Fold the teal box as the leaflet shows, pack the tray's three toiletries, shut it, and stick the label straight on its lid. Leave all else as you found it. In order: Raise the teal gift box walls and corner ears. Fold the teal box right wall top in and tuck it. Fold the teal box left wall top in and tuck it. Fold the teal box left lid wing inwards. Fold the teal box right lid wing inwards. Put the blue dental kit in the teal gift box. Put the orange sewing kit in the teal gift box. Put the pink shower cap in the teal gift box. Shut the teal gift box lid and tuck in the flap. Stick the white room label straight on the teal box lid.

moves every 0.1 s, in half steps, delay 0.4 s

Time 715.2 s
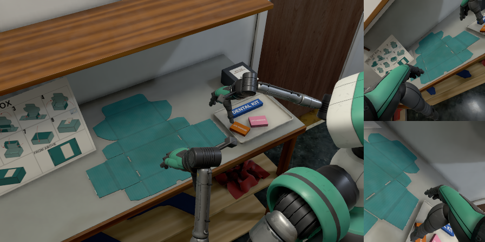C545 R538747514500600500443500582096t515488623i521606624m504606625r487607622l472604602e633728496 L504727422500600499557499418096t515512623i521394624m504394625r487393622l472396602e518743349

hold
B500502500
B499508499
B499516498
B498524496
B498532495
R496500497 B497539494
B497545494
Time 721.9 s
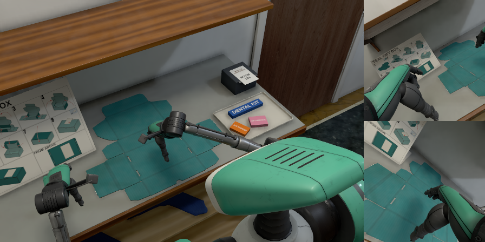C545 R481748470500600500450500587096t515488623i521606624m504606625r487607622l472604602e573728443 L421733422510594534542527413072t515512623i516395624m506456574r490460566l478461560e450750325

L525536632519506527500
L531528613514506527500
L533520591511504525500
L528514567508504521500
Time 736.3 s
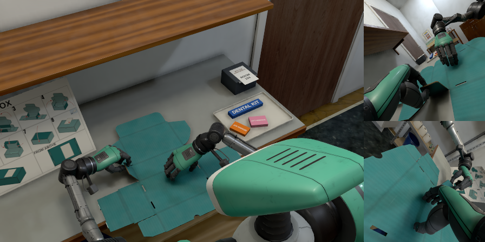C545 R500773462486596523412498452062t515508625i521585625m504586625r488586622l473588610e598750431 L453764462542585531434552447000t515461620i517446621m506456568r490460561l479460555e453736365

L513498505483510518500t505476489i504521489m500499498r500499499l500499499
L513500505485510517500t505474488i504524487l500499499
Ri503505501 L510502506488510516500t506473486i505525485r499499499
Rt501502500 L510502506488510516500t506472485i506527484r499499499
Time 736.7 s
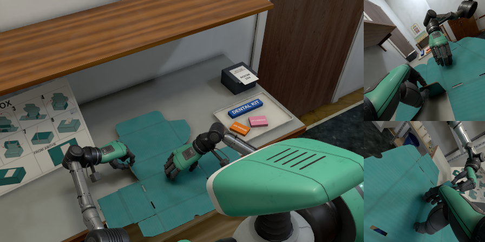C545 R500773462485596523412498452062t515508625i521585626m504586625r488586622l473588610e599750431 L455763461533593517423537447000t515461621i518447621m507456565r490459558l479460553e453730369

L511504504488510516500t506471485i506528484
L510504503488510516500i506528483r500499499
L507504504
L503506502495502504500
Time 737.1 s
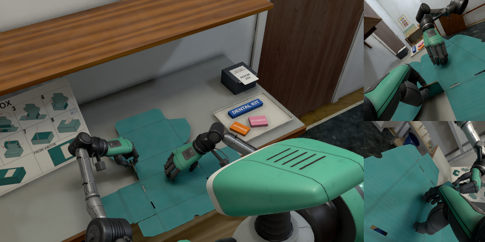C545 R500773462486596523412498452062t515508624i521585625m504586625r488586622l473588610e598750431 L458762462522597505416522450000t514459621i517448622m507455563r490458557l478459551e454725374

Ri503505500 L503504495509500505500e479524469
L507502483523500511500e461552431
L510500476534502517500
L515502470539500520500
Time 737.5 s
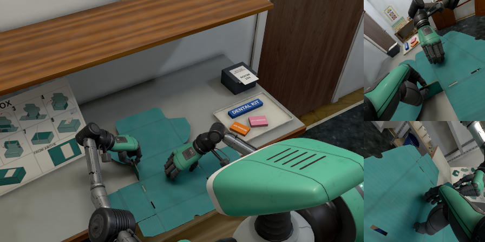C545 R500773462485596523412498452062t515508624i521585626m504586625r488586622l473588610e599750431 L459762462512599497412509454000t514459622i517448622m507455563r490457556l478458551e456721378

L521506464544496523500
L525510461542490522500
L527516462535486516500
L530522469522480506500
